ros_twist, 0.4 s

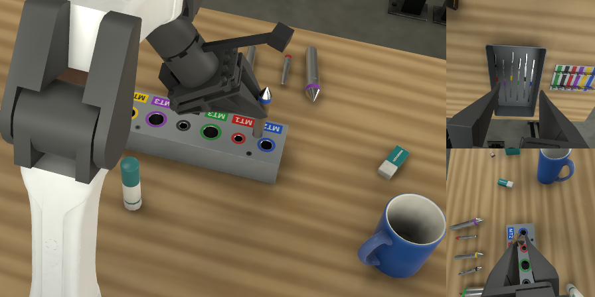R 459 -368 126, 15 -53 -83, -96 -29 1, 18. L 398 297 127, 3 2 -100, -3 100 1, 75. Camera -92 -511 751, 58 20 -79, 41 -91 7

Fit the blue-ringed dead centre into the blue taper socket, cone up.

right_twist: {linear: {x: 0.007, y: -0.023, z: -0.024}, angular: {x: 0.00, y: 0.01, z: -0.04}}
right_gripper: {position: 0.016}
left_twist: {linear: {x: 0.000, y: 0.000, z: 0.000}, angular: {x: 0.00, y: 0.00, z: 0.00}}
left_gripper: {position: 0.075}
